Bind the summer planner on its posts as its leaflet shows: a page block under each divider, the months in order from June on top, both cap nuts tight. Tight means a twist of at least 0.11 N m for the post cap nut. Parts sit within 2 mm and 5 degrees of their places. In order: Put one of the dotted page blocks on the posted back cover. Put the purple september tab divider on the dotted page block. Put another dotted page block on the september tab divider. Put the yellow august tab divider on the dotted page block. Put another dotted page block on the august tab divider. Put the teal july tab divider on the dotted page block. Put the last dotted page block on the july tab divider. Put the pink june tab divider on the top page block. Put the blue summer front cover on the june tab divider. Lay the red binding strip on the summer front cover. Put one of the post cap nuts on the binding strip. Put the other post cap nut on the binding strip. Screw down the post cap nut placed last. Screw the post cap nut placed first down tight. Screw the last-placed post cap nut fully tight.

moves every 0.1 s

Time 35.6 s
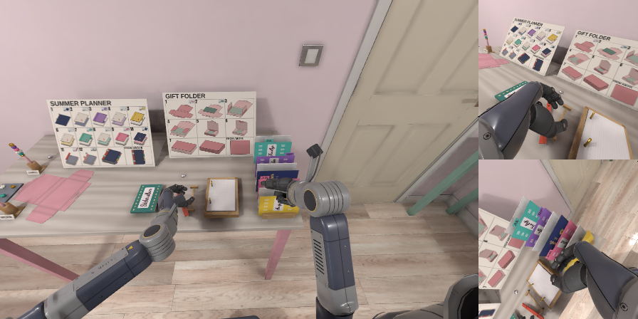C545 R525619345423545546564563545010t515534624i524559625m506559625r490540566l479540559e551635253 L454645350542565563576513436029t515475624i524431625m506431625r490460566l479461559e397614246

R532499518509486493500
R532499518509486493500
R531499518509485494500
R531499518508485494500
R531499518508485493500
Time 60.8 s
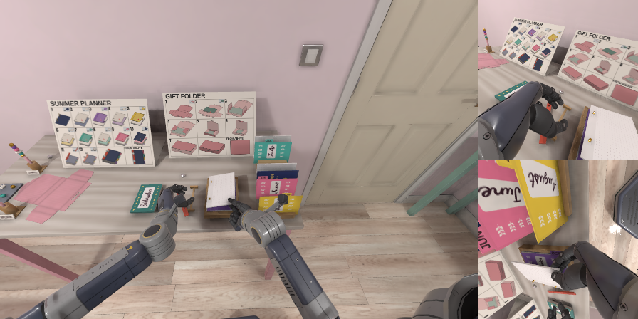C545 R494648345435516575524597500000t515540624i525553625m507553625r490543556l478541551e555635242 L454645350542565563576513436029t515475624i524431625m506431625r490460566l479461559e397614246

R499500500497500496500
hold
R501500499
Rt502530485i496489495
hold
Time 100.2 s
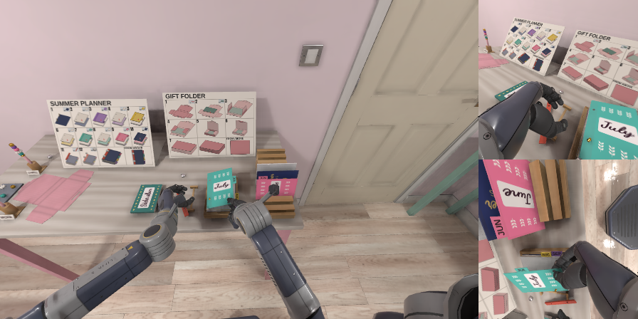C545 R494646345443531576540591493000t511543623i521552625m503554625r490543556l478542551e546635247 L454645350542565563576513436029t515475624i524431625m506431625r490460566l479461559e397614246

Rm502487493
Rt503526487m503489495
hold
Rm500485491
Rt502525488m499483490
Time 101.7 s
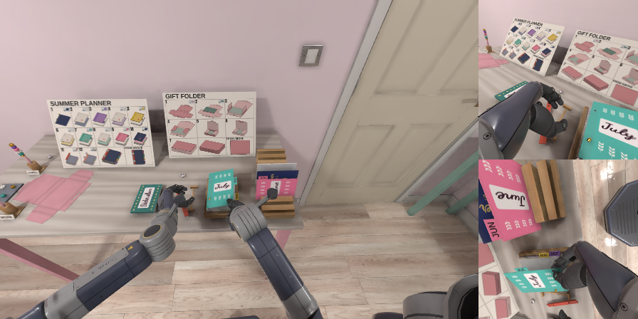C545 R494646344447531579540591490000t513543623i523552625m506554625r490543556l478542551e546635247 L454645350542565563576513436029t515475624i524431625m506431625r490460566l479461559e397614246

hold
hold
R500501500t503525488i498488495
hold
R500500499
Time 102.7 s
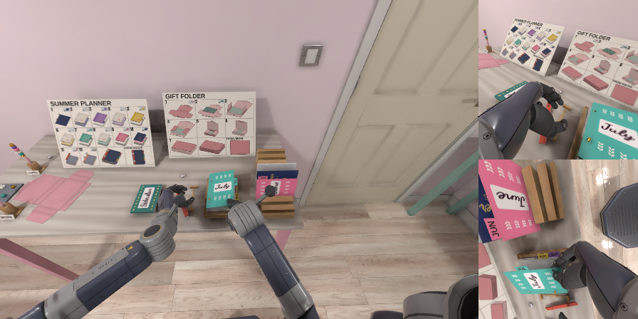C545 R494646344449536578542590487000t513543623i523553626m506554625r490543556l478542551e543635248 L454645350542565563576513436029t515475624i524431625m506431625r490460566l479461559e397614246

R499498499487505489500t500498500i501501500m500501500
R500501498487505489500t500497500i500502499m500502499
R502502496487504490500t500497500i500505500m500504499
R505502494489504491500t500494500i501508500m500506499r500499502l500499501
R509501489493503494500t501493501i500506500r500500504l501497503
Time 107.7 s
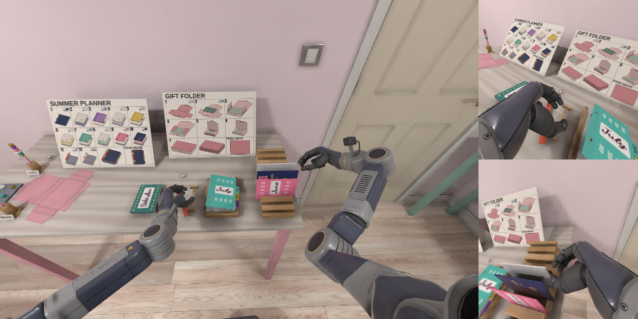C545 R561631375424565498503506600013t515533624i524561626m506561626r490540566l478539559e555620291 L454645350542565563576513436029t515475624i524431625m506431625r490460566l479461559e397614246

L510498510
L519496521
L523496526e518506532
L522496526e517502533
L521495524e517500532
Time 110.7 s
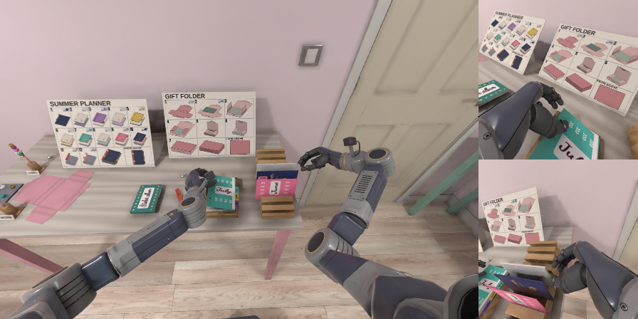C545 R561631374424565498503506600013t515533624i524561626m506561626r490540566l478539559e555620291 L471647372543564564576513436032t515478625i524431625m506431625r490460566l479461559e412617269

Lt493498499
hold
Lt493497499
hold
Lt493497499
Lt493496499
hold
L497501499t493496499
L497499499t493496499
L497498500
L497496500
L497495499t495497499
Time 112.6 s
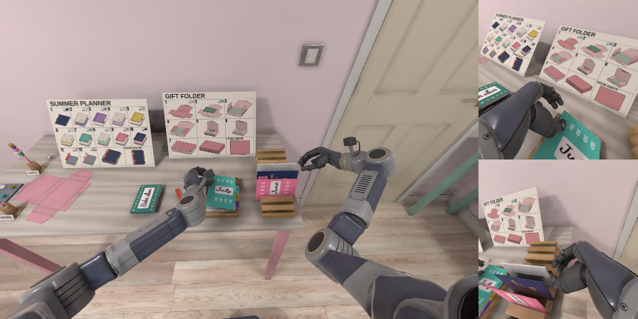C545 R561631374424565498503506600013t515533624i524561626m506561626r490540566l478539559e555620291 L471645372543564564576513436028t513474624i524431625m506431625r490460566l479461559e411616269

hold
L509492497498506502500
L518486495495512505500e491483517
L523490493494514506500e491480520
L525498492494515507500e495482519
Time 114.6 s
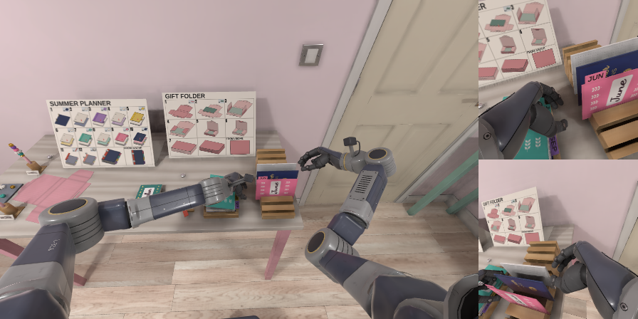C545 R561631374424565498503506600013t515533624i524561626m506561626r490540566l478539559e555620291 L505654361544590506510501400029t515475625i524431625m506431625r490460566l479461559e416593295

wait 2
L498499499
L497499499
L496500498
hold
L497499499m500500501
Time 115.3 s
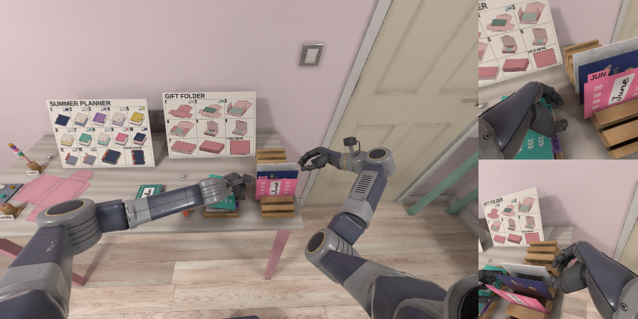C545 R561631374424565498503506600013t515533624i524561626m506561626r490540566l478539559e555620291 L504654360544590506510501400030t515475625i524431625m506431625r490460566l479461559e415594294

hold
L498499499m501500501
L498500499
hold
hold
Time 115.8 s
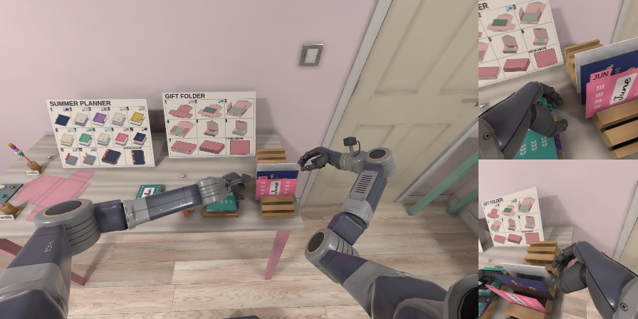C545 R561631374424565498503506600013t515533624i524561626m506561626r490540566l478539559e555620291 L503654361544590506510501400030t514476625i524431625m507430626r490460566l479461559e415594294

Lm499501499
hold
hold
hold
hold
L502498499m500499500
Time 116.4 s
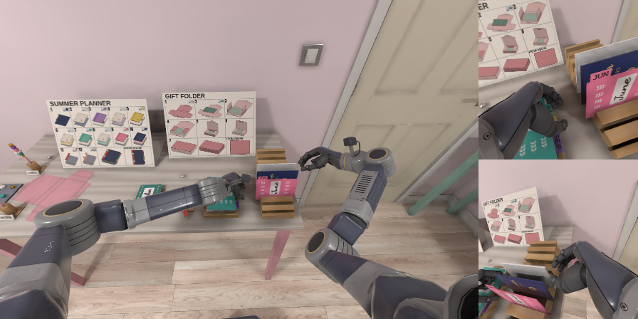C545 R561631374424565498503506600013t515533624i524561626m506561626r490540566l478539559e555620291 L503654361544590506510501401029t514476625i524431625m506431625r490460566l479461559e415594294

L503495499
L503485499501498499500
L501476498502496498500e497494502
L493473496503493497500e491497497
L484475495504490495500e486504489
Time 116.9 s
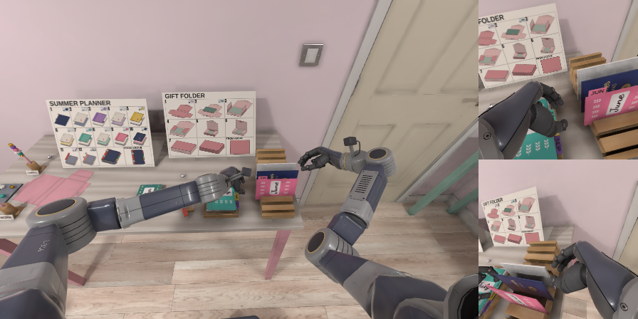C545 R561631374424565498503506600013t515533624i524561626m506561626r490540566l478539559e555620291 L502644360546588513518504402030t514476625i524431625m506430625r490460566l479461559e413592294

R499499499 L474485494505488494500e482513480
L467494493506487494500e480519473
L464498492506486494500e481522468
L464498492505486494500e484521466
L464498492505486494500e486520465
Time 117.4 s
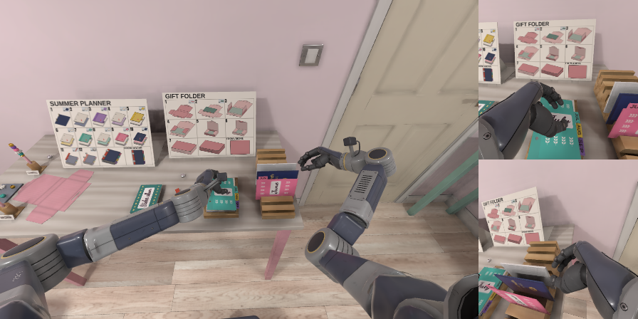C545 R561631374424565498503506600013t515533624i524561626m506561626r490540566l478539559e555620291 L484640357550580534544511411030t514476625i524431625m506430625r490460566l479461559e403602278

L464499492506486494500e489520465
L464499492506486494500e492519464
L465501491506486494500e495517463
L465505490505486494500e497516463
L467508489505488495500e499514463
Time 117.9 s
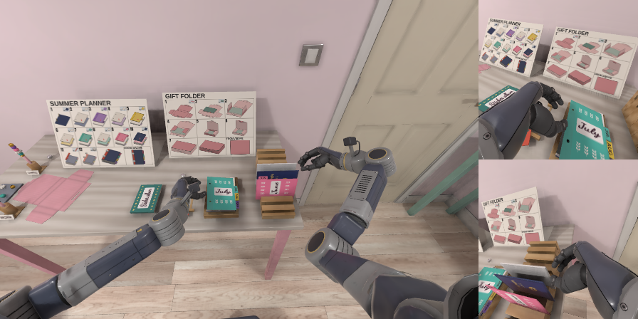C545 R561631374424565498503506600013t515533624i524561626m506561626r490540566l478539559e555620291 L464641354546569555567513427030t514476625i524431625m506430625r490460566l479461559e398612257

L471510489504490496500e501512467
L476510490503491496500e502509473
L484507493502494497500e502505483
L492504496501497499500e501502492
L497502498
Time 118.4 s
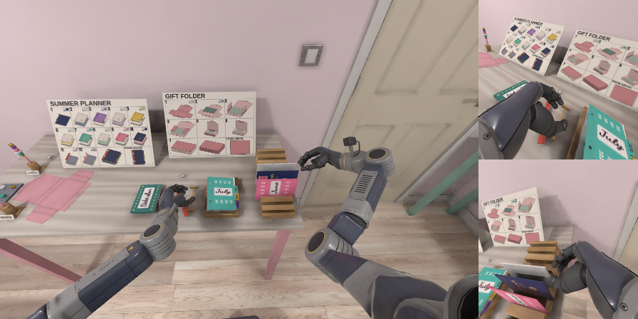C545 R561631375424565498503506600013t515533624i524561626m506561626r490540566l478539559e555620291 L454645350543564564576513436030t514476625i524431625m506430625r490460566l479461559e399616244

hold
hold
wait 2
R503490488496505505500t500503499i500498499m500498499
R506481478492509510500t501509497i499495498m500496498r500501499l500500499
R507479474490510511500t500503499i500498499m500498499r500501500l501500500
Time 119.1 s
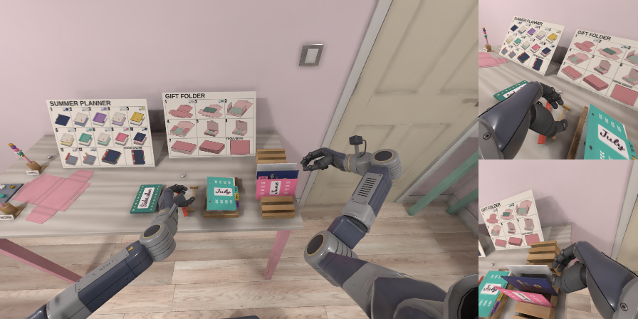C545 R562629371421561500508511599011t515534624i524560625m506560625r490540566l478539559e555621289 L454645350543564564576513436030t514476625i524431625m506430625r490460566l479461559e399616244

R506480475490511511500t501508498i499496499m500496499r500501498l501500499
R502482476490511512500t501513495i499494498m500494497r500500497l501500497
R498485477490510512500t502518493i498491497m500492496r500500497
R493489479490510511500t501512495i499494498m500495497r500500497
R488493481490510511500t500492503i501503501m500504502r500500503l500500503
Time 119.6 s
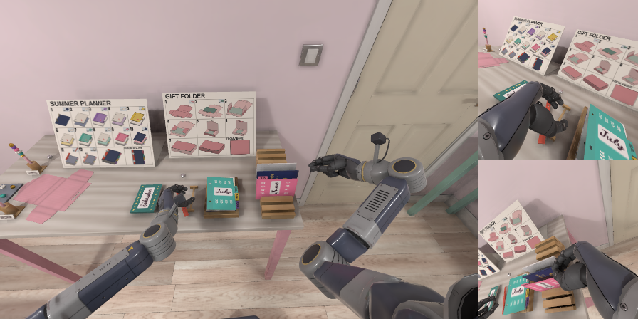C545 R562618358409542509525535590000t516547620i523555624m506553622r490540562l479539556e551624284 L454645350543564564576513436030t514476625i524431625m506430625r490460566l479461559e398616244

R482496483490510511500t499489504i501504502m500505503r500500502
R478499484490510511500r500500502
R475501485490510512500r500500502
R473503485490511512500
R472504485490511511500r500500501
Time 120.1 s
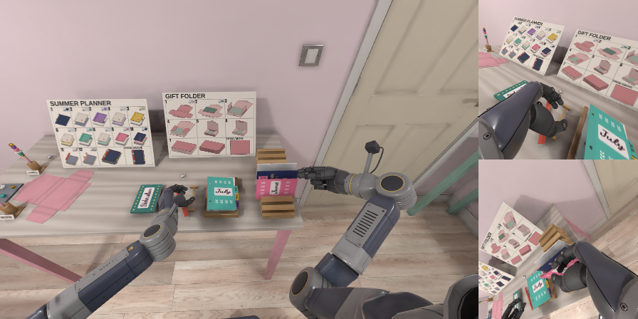C545 R551617351406526520532555577007t515536624i524559626m506558625r490540565l479539559e544631270 L454645350543564564576513436030t514476625i524431625m506430625r490460566l479461559e399616244

R471504486491510511500
R471504486491510511500
R472504485490511512500
R472503485490511512500
R471503486490510511500
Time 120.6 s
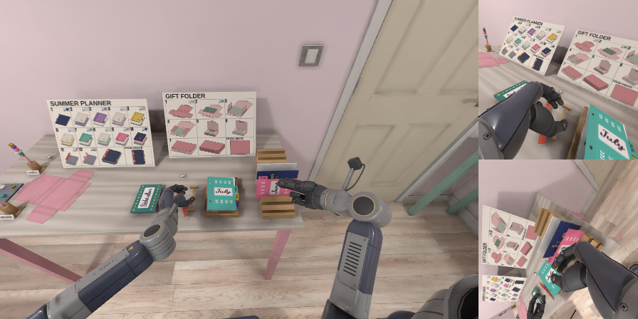C545 R533619343408510538532577556008t515536624i524559626m506558625r490540566l479539559e548635246 L454645351543564564576513436030t514476625i524431625m506430625r490460566l479461559e399616245

R471504486490511511500
R472504485490511512500
R472503485490511512500
R471503486490511511500
R470505487491511511500
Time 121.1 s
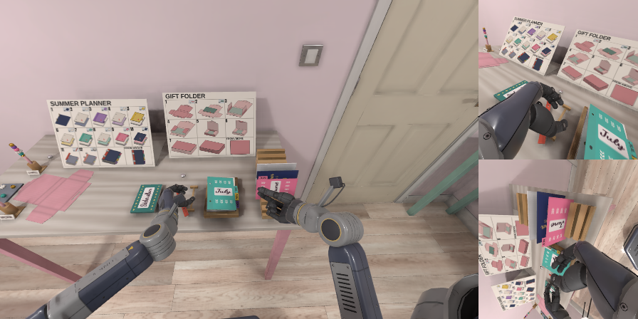C545 R517621336417501556523591534008t515536624i524559626m506558625r490540566l479539559e562633231 L454645351543564564576513436030t514476625i524431625m506430625r490460566l479461559e399616245

R470508488491511512500
R471511489490511512500
R471514491489510511500e508499504
R470519494490510511500e504501508
R470521496491510511500e498502507
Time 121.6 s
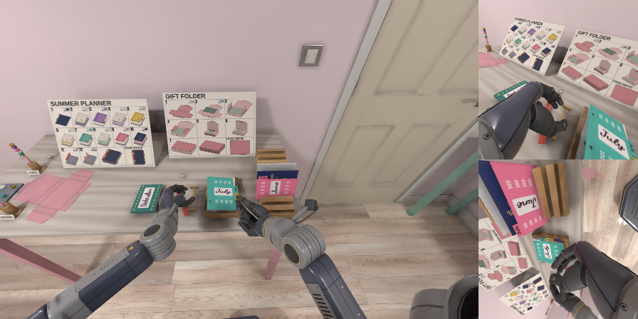C545 R503626332429496570510598515008t515536624i524559626m506558625r490540566l479539559e568632230 L454645351543564564576513436030t514476625i524431625m506430625r490460566l479461559e399616245

R479518497493508508500e490502501
R488512499495505505500e484502496
R492510500496503503500e481501494
R492510500497503503500e481500493
R491510500497503503500e481500493
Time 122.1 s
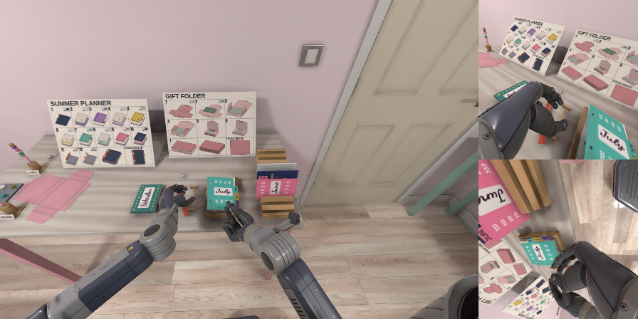C545 R493635333439496579498600503008t515536624i524559626m506558625r490540566l479539559e560633228 L454645351543564564576513436030t514476625i524431625m506430625r490460566l479461559e399616245

R490511500497503503500e480500493
R489512501497503504500e478499492
R489513502497504504500e476497492
R488514501496504504500e476497493
R486516501496504505500e475496494
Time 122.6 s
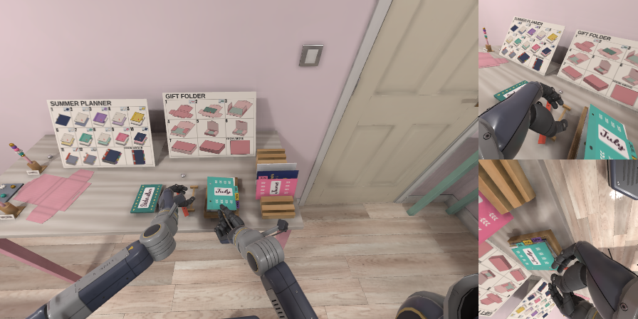C545 R487643334445498583491600497008t515536624i524559626m506558625r490540566l479539559e548632224 L454645351543564564576513436030t514476625i524431625m506430625r490460566l479461559e399616245

R484520502495505506500e471494494
R485518502495505506500e471493495
R490512501497504504500e479495497
R495506500499502502500e489497498
hold
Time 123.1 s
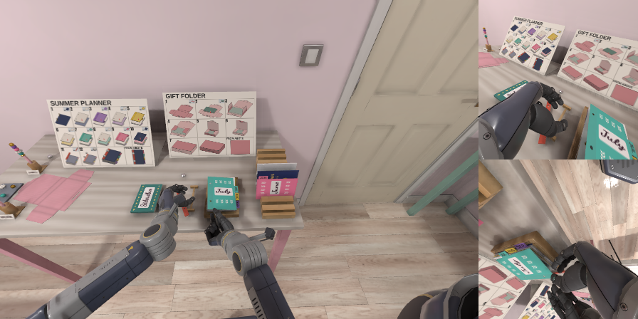C545 R480651335451499587483598492008t515536624i524559626m506558625r490540566l479539559e536629221 L454645351543564564576513436030t514476625i524431625m506430625r490460566l479461559e399616245

hold
L501499499
hold
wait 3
R502500500
hold
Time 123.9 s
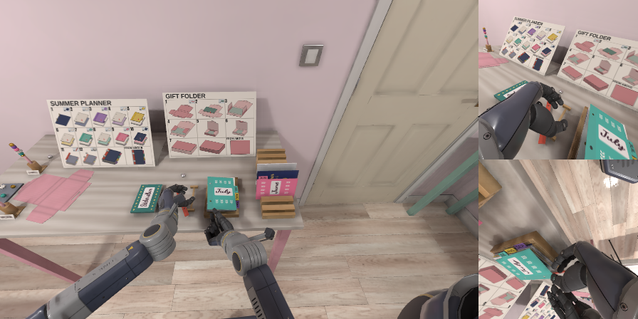C545 R480651335451499587483598491008t515536624i524559626m506558625r490540566l479539559e536629221 L454645351543564564576513436030t514476625i524431625m506430625r490460566l479461559e399616245

R502500499
hold
hold
R498498504e495500505
R496498508e491501509
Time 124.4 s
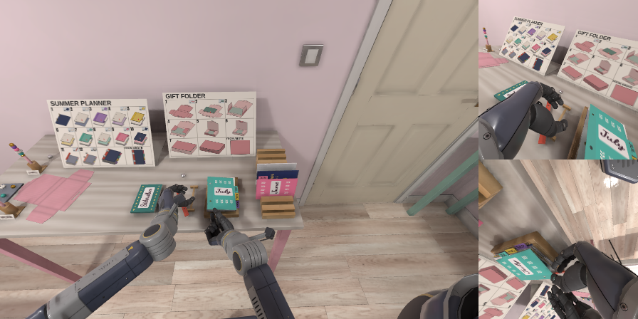C545 R480651336451499587483598492008t515536624i524559626m506558625r490540566l479539559e535629222 L454645351543564564576513436030t514476625i524431625m506430625r490460566l479461559e399616245

R496499509e490500508
R497499507e490499506
R498498505e490498504
R499498503e491497502
R500499501
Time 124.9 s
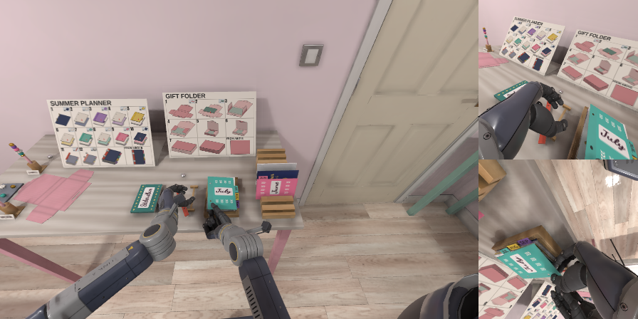C545 R478650340451499587483598492007t515536624i524558625m506558625r490540566l479539559e530629224 L454645351543564564576513436030t514476625i524431625m506430625r490460566l479461559e399616245

hold
hold
hold
Rt500505500i500495500m500496500
hold
Ri500494500m500496500
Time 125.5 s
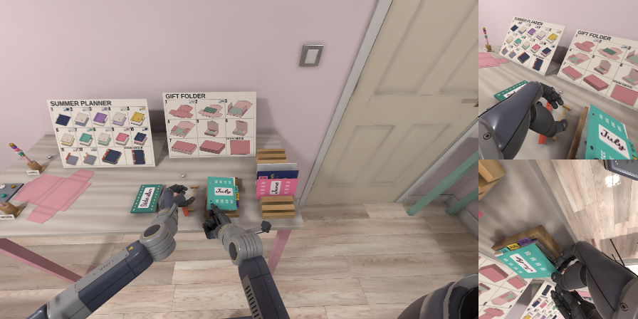C545 R478650340451499587483598491000t515539624i524554626m506555625r490540566l479539559e529628224 L454645351543564564576513436030t514476625i524431625m506430625r490460566l479461559e399616245

Rt500504500i500495500m500496500
Rt501505498i499497498m500498499
Rt502518493i498492496m500493496r500500498l500500498
Rt504529486i496487493m499489493r500500497
Rt504530484i496485493m499487492r500500497l501500497
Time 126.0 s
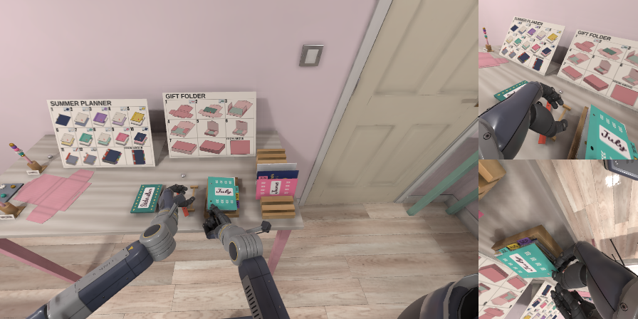C545 R478650340451499587483598491000t515542624i523553625m506553624r490540564l479539558e529628224 L454645351543564564576513436030t514476625i524431625m506430625r490460566l479461559e399616245

Rt504529485i496484493r500500497
Rr500500497l501501497
Rm496487493r500500497
R500498499500501497500r500500497l500500498
R500496499500503492500i501484492r500501497l500500498e470485493
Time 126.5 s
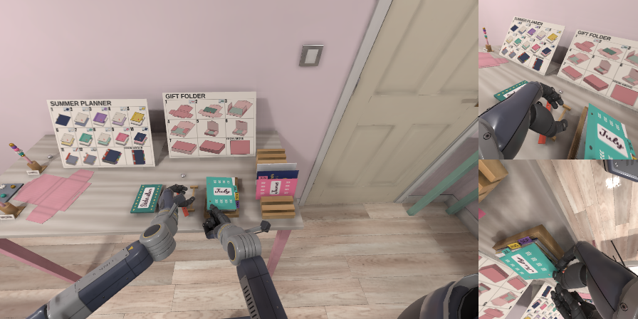C545 R478650340452501588486599492000t514542624i518552625m507552624r490540560l479540554e528628224 L454645351543564564576513436030t514476625i524431625m506430625r490460566l479461559e399616245

R499495500500504489500e457477491
R498495503500504488500e456474495
R497496505500503489500i493491496m497485492r499501498l500501498e461474500
R498497506501503491500e468476502
R498497504501502493500e476481502
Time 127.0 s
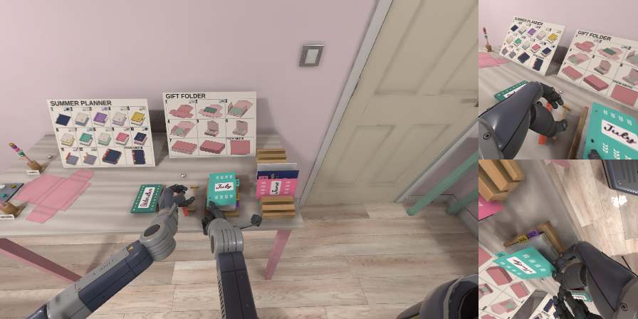C545 R477648343459509591506600493000t514542624i523552625m509553625r490541557l478541551e507615222 L455645351543564564576513436030t514476625i524431625m506430625r490460566l479461559e399616245

R499497502500501496500t505529485i496486493m496485491r500501499l500501499e483485501
R500499500500501498500
hold
Ri499484492m499487492r500501500
R501499499
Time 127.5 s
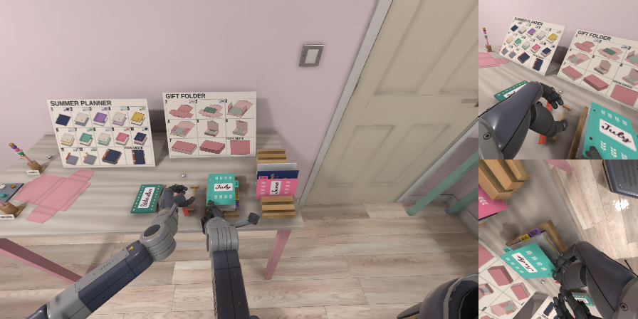C545 R477648343460510591509599493000t515542624i525552625m503552624r490543556l478542551e502611222 L455645351543564564576513436030t514476625i524431625m506430625r490460566l479461559e399616245

Ri498484493m501488493
Ri494488495m503489495
Rm502488493
Rm497486492
Rt502528485i494485493m499487492
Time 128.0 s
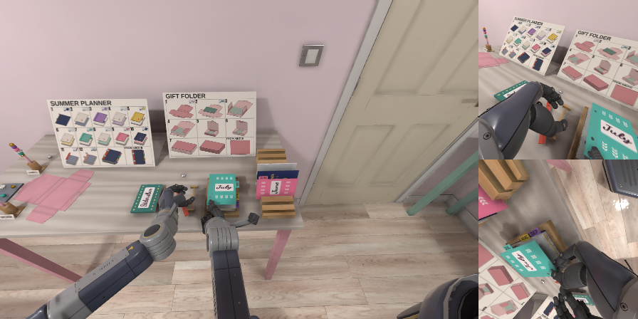C545 R477648343460510591509599493000t517542624i524553626m508552624r490543556l478542551e502611222 L455645351543564564576513436030t514476625i524431625m506430625r490460566l479461559e399616245

R501499499500499500500
R500500500499496500500i496483492e500502503
R499501500499495500500e498500504
R500502500t502527486i499481491m498489494
R500503499e496496501
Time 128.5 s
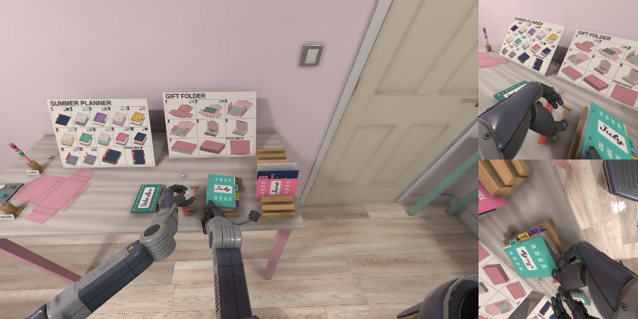C545 R476648343456511589509599492000t517543623i520554626m505551624r490543556l478542551e502611223 L455645351543564564576513436030t514476625i524431625m506430625r490460566l479461559e399616245

R501504499499500500500e495496502
R501503499497500500500t498528486i494485493m503490495e495496504
R501503500495501498500t496529485i493487494e492494507
R500502500495501498500
R500501499497500499500t495528485i495484492m501490494
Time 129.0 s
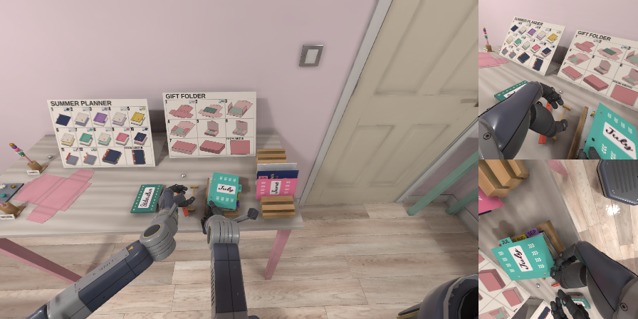C545 R476650344457517588511598486000t520543624i526553626m505551624r490543556l478542551e499608225 L454645351543564564576513436030t514476625i524431625m506430625r490460566l479461559e399616245

hold
hold
hold
Rt494528485i493485493
hold
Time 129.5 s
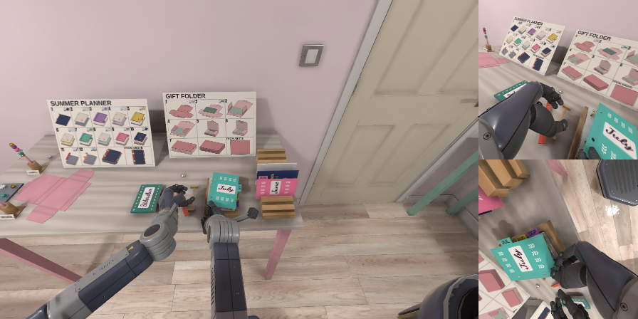C545 R476650344457518588511598486000t519543623i524554626m504551624r490543556l478542551e498608225 L454645351543564564576513436030t514476625i524431625m506430625r490460566l479461559e399616245

hold
R500502499t495527486i497482492m501489494
R500500499501500500500
R501497499503500500500
R501494499504500501500t494527486i494485493m502488493
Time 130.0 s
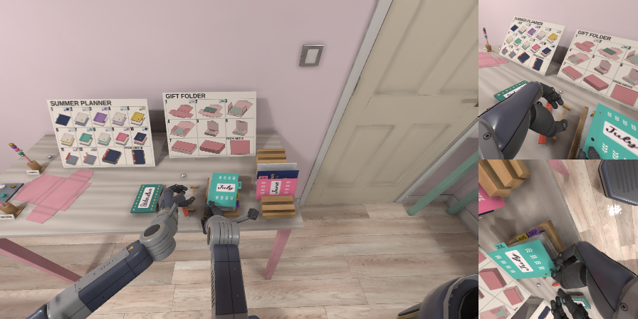C545 R476649343457515589511599488000t517542624i527551625m503553625r490543556l478542551e499608224 L454645351543564564576513436030t514476625i524431625m506430625r490460566l479461559e399616245

R501492499505500501500
R501494499504499500500
R501497499502496500500m497489493
R500499499501494500500
R500499499500493500500t501527486i495488494m497486492
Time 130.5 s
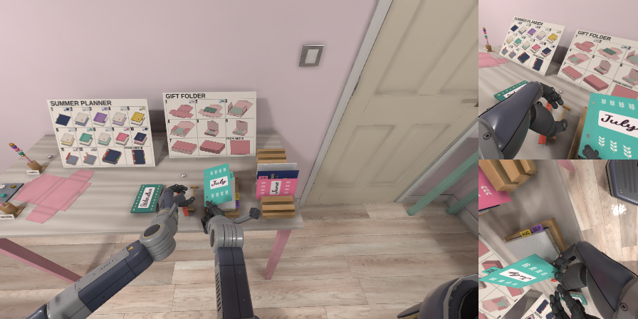C545 R475647343451511586511599494000t508544622i524548624m506556626r490543556l478542551e503611223 L455645351543564564576513436030t514476625i524431625m506430625r490460566l479461559e399616245

R500499499500495500500t505526487i496490495m499483490
Rt511523489m498482490
Rt516516493i499495498m495484492
hold
hold
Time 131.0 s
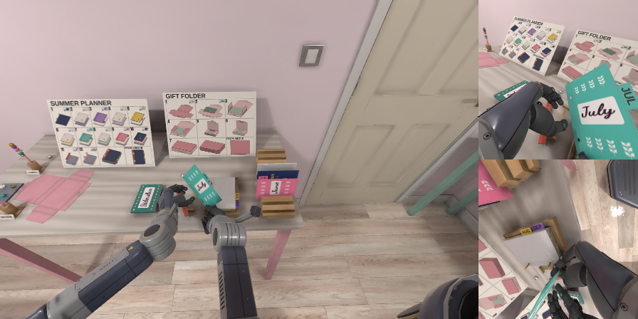C545 R475647343448511585512599494000t503555617i521539620m510555626r490543556l478542551e504613224 L454645351543564564576513436030t514476625i524431625m506430625r490460566l479461559e399616245

Rt515515493m495483491
hold
hold
Le506506494
Le516515485
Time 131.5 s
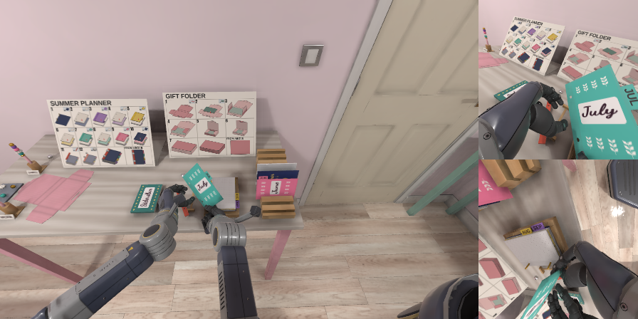C545 R475647343448511585512599494000t501555617i521540620m507556626r490543556l478542551e504613224 L455645351543564563576513436030t514476625i524431625m506430625r490460566l479461559e400617244

Le524521479
Le528521479
Le530519480
Le531516482
Le531514484
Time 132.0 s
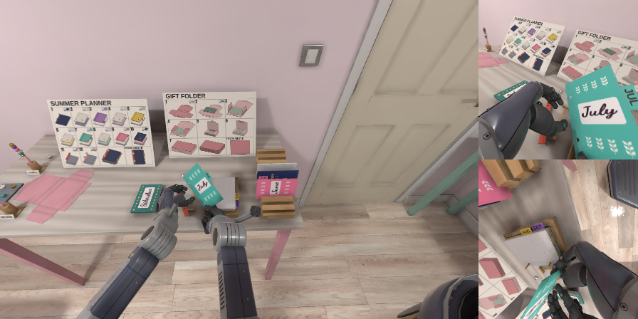C545 R475647343448511585512599494000t501555617i521540620m507556626r490543556l478542551e504613224 L454645351543564563576513436030t514476625i524431625m506430625r490460566l479461559e415628233

L501500499e530512487
Le529510489
R503496498 L495497498500501500500t501494499i500504500m500504500
R507488498500498499500 L482493495499503500500
R509483498500497499500 L473490493499506501500m500504500e455481498
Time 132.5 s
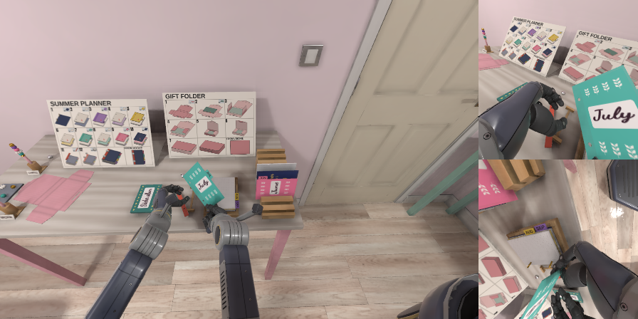C545 R476645343447512584512599494000t501555617i521540620m507556626r490543556l478542551e504613224 L450644350544565562574512434023t515472624i524434625m506433625r490460566l479461559e421630228

R510481498500497498500 L471488492499507501500t500500501e449474498
R511482498500496497500 L473484492498508501500t500494499i499502500m500503499r500500499l500500499
R512483498500493496500 L479478492497511501500t499500500i500501500m500502500r500500501l500501500
R513486497500491494500 L488472493496514501500t500493498i499503499m500503499r500500499l500500499
R512490497500490493500e507510510 L498469494495515501500t501485495i499508498m500507498r500500497l500500498
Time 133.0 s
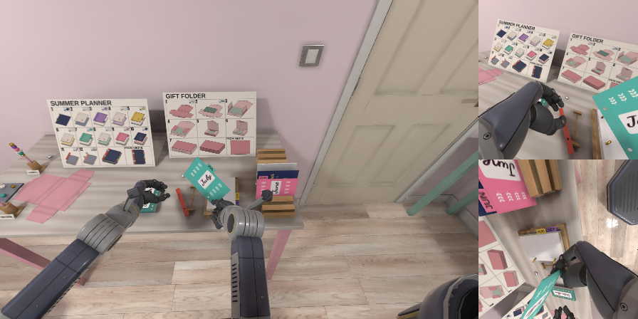C545 R483635341438517577522598496000t501555617i521540620m507556626r490543556l478542551e505615226 L438632345555569547558510419014t515466623i523437624m506437624r490460566l479461559e392609229

R510492498500489494500e507510512 L505468494495516501500t500499500i500500501m500500501r500499500l500499500e459440519
R509494498500489494500e506508512 L508468495496516502500t501495499i500502500m500503500r500500499l500500499e467436520
R509495497500489493500 L510468495496515501500t499510503i501496501m500497501r500500502l500500502e473426522
R509496497500490493500 L510469495495515501500m500498501e480417522
R508497497500490493500e501504506 L510471495496515501500e492414523
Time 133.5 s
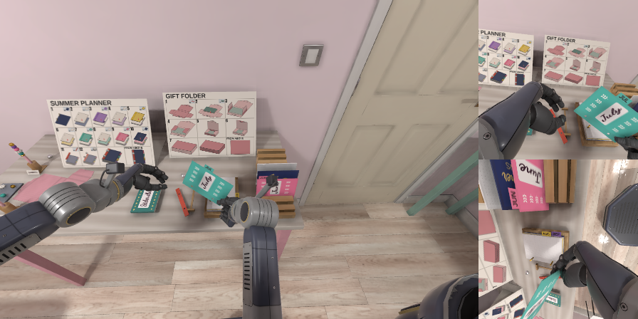C545 R487633340427526563535594501000t501555617i521540620m507556626r490543556l478542551e508619232 L443615342563574523531503405014t515467624i524437625m506438625r490460566l478461559e374570240

R507497498500490494500e502503512 L510474497496514501500e501431519
R507497498499491494500e503504513 L511476499496512501500e503468513
R507497498499490494500e502504513 L517480502496513501500e502498513
R507497498500490494500e501503513 L522486503496514501500e502510519
R507498498500490494500 L523491504497512500500e504509522
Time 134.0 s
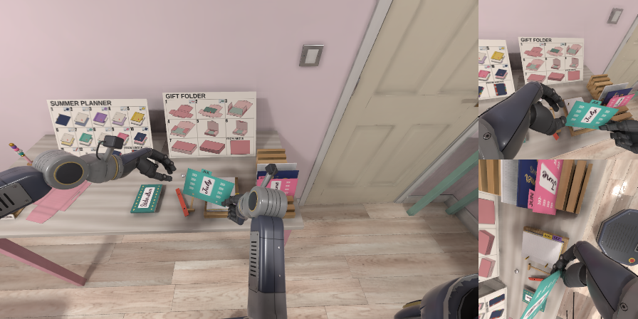C545 R490632338420536548545589508000t501555617i521540620m507556626r490543556l478542551e510621239 L451605342565576502507497400016t515469624i524437625m506437626r490460566l478461560e375554250

R506498498500491495500 L521495504498510500500
R505498498500494497500 L515497503498507501500
R503498498500497498500 L508499501
L504499499500501500500
hold
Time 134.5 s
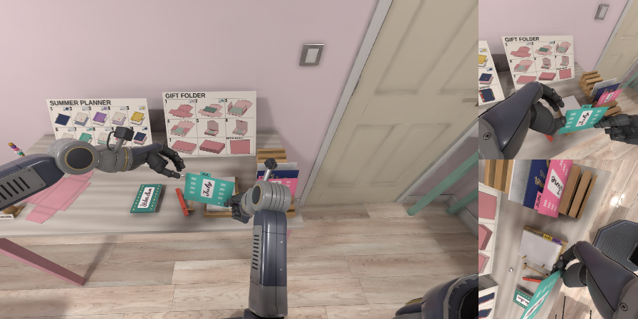C545 R491632338418540542549587511000t501555617i521540620m507556626r490543556l478542551e509621242 L456604343564576494498494400016t515469624i524437625m506437626r490460566l478461560e377555257

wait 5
L502499499
hold
hold
hold
L506501502494498502500
